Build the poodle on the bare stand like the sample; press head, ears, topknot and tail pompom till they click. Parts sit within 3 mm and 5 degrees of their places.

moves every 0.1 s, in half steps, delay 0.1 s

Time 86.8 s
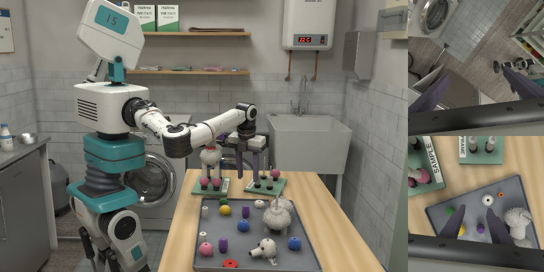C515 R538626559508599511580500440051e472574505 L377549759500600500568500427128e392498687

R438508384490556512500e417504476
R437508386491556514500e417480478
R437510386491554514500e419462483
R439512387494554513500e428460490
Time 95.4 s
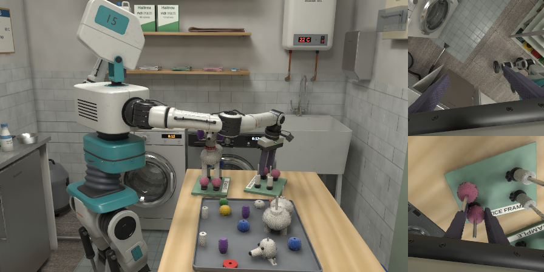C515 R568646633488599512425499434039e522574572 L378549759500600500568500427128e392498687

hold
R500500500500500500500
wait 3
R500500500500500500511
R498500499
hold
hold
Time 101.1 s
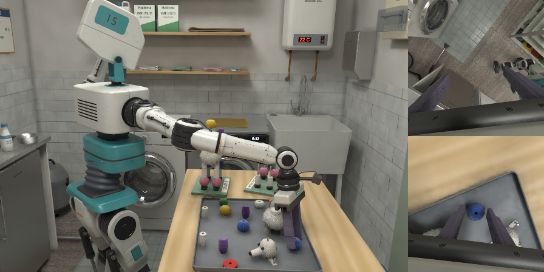C515 R569650493514598490444500417051e486569511 L378549759500600500568500427128e392498687

hold
hold
R500500500500500500474
hold
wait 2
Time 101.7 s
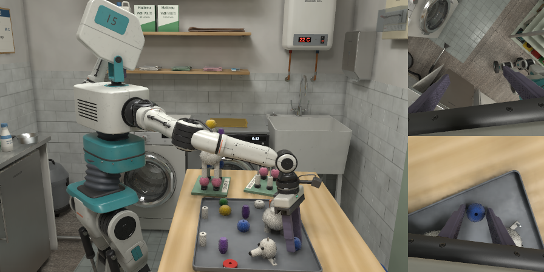C515 R569651493515598490444500417051e486569511 L377549759500600500568500427128e392498687

hold
hold
hold
hold
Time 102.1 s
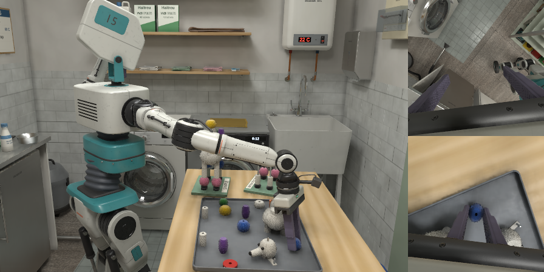C515 R569651493515598490444500417030e486569511 L377549759500600500568500427128e392498687

hold
hold
R500476500
R500452500502498501500
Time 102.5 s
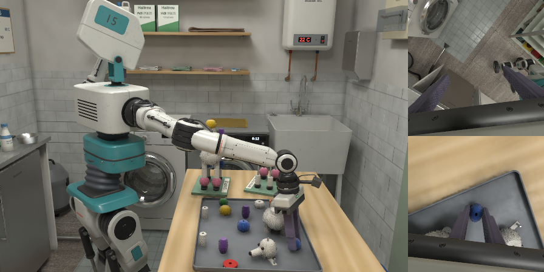C515 R569649493515598490444500417029e486569511 L378549759500600500568500427128e392498687

R499438502501496503500
R501434509503490505500e505500504
R511436531504478508500
R524440556507466513500
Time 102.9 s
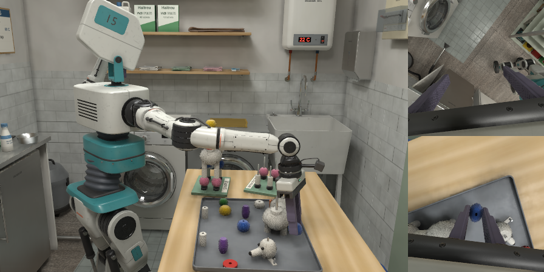C515 R570635496513599494452501412029e487568512 L377549759500600500568500427128e392498687

R535448582505456518500
R542454599504448520500
R542456607503446518500
R534456611502446515500
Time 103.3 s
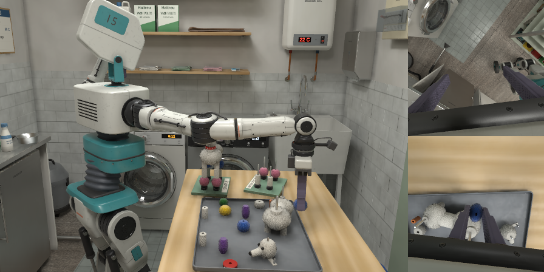C515 R578625516500600500487500401029e504565527 L378549759500600500568500427128e392498687

R521456613500446513500
R506456615500446508500
R491458617499446504500
R477460614499448502500e498490499
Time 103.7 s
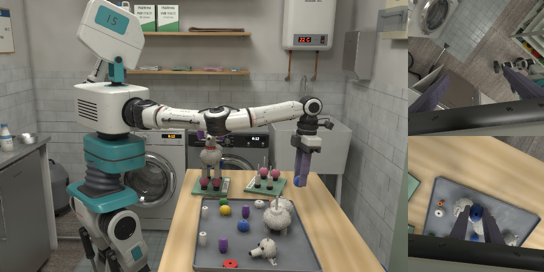C515 R580615542494600497528499404029e511563536 L378549759500600500568500427128e392498687

R471466614503448499500
R469474618506446495500
R473488621508446494500
R476502624511448493500
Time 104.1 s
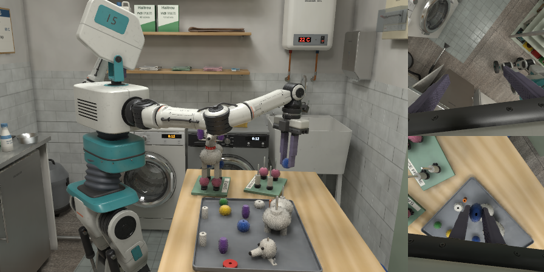C515 R574609567499600497564499423029e511562536 L377549759500600500568500427128e392498687

R480516626516448490500
R484526625518448489500
R488532612518452491500
R490534593517460493500
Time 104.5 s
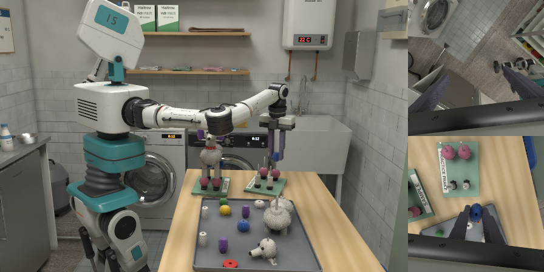C515 R570614593505600508588499453029e512564539 L377549759500600500568500427128e392498687

R492530565514472494500
R496524541511482497500
R498514518506490500500
R500506506
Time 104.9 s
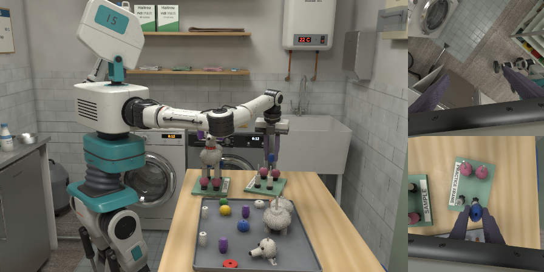C515 R569619603506598517595500468029e513565539 L377549759500600500568500427128e392498687

hold
hold
R501510498
R502522501499500497500
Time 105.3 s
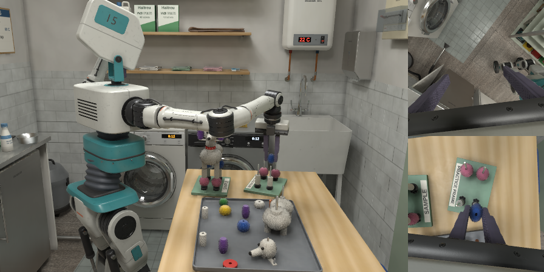C515 R569620604506598517595500468029e513565539 L377549759500600500568500427128e392498687

R502524501e497496497 Le500502500
R500518500
R500520500
R501530498
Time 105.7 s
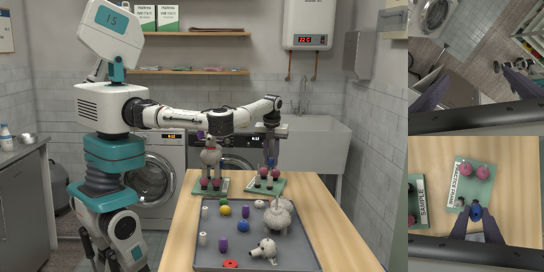C515 R569624604507598517595499468030e513565539 L377549759500600500568500427128e392498687

R501550498
R500550500
R501536498
R501524498
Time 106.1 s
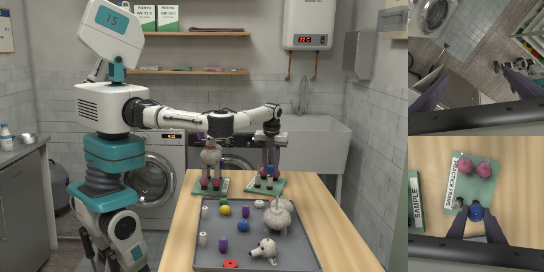C515 R569633604507598517595499468036e512567539 L377549759500600500568500427128e392498687

R500514500
hold
hold
hold
R500500500500500500512
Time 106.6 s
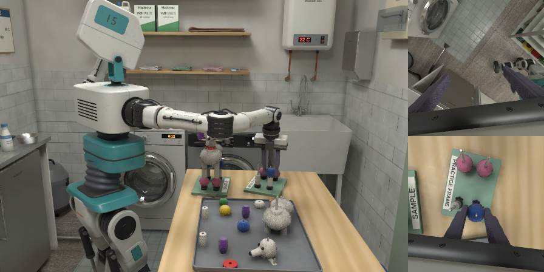C515 R569635604507598517595499468040e512567538 L377549759500600500568500427128e392498687

hold
hold
hold
hold
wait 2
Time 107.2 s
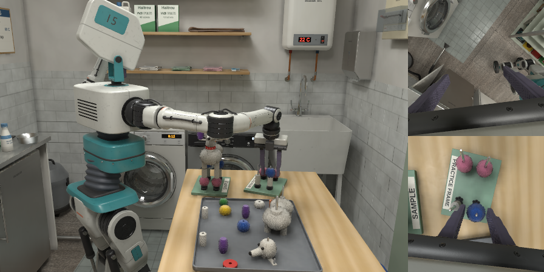C515 R569635604507598517595499468051e512567538 L377549759500600500568500427128e392498687

hold
R502498501
hold
R500486500
R500462500
R499438497500496500480
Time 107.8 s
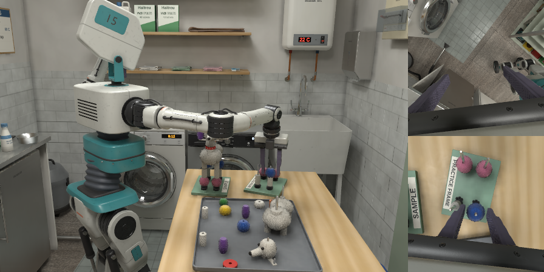C515 R569631604507598517595499468051e512567538 L378549759500600500568500427128e392498687

R494424492500486500500
R487424475500472500500
R476432450502460501500
R464446426501452503500
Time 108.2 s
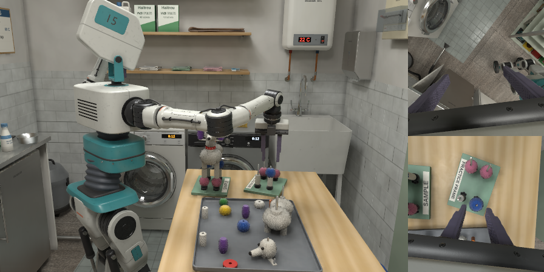C515 R566615598504598518599499487031e510564535 L378549759500600500568500427128e392498687

R452462405501446503500
R436480403502442501500
R422498408504442501500
R406516425503442503500
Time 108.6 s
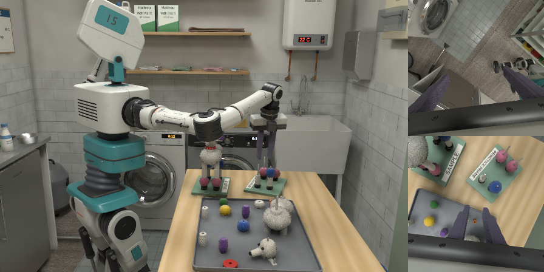C515 R553610578496598520596498528031e499565521 L377549759500600500568500427128e392498687

R396530444503442505500e432516443 Le498500499
R392540456503440505500e431520451
R393546460503440505500e432518458
R394548456504442508500
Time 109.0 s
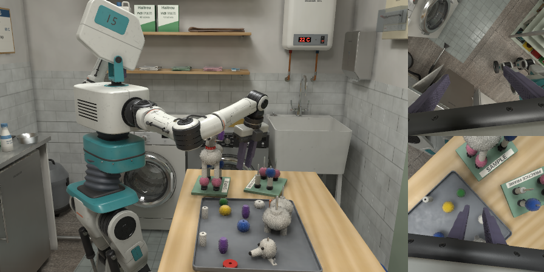C515 R530617567485597518574499567031e483569509 L378549759500600500568500427128e392498687

R398548449504442508500
R406550439504442508500e429492472
R415548431503442509500e431476474
R425546431501444509500e442466484
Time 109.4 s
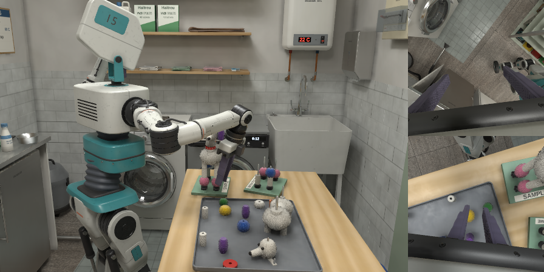C515 R510628554473596512539499592031e467567502 L377549759500600500568500427128e392498687

R438546437500450506500
R457544455500460506500
R475538473501472504500
R490526486499484502500
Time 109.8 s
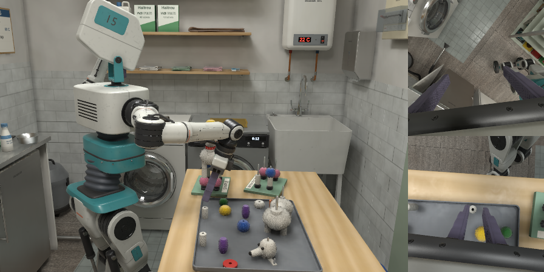C515 R500637543467594503510500600031e460564501 L377549759500600500568500427128e391498687

R497512495499494502500
hold
hold
hold
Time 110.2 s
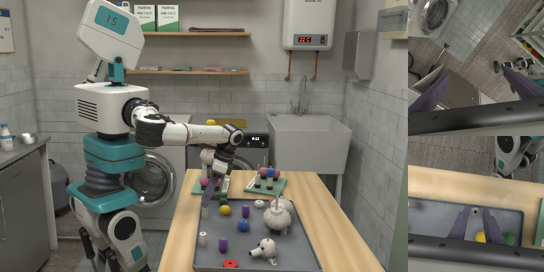C515 R499639543466594502507500600031e460564501 L377549759500600500568500427128e391498687

R500512500
R497528501
R498538499
R500540500e506510500
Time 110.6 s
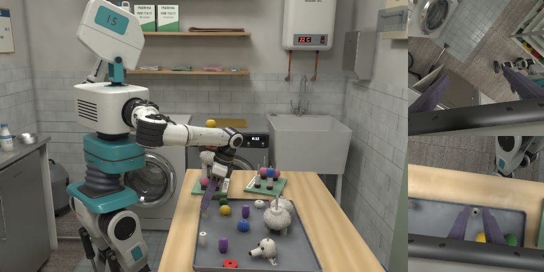C515 R499644543466594502507500600031e461564501 L377549759500600500568500427128e391498687

R500532500
R500522500
R500512500
hold
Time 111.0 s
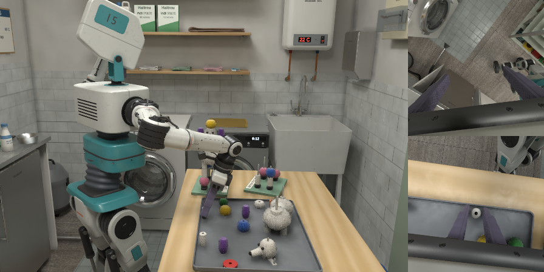C515 R499649543466594502507500600031e462565501 L377549759500600500568500427128e392497687

hold
R500500500500500500480
hold
hold
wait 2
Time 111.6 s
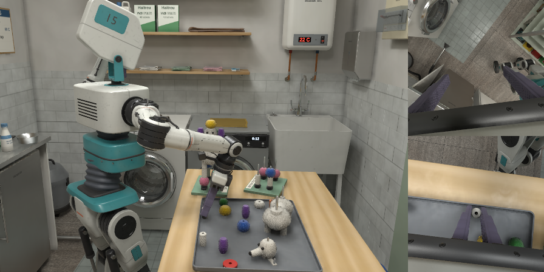C515 R499649543466594502507500600021e462565501 L377549759500600500568500427128e392497687

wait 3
R500476500
R500450500
R501442503499502502500
R505446510500506506500
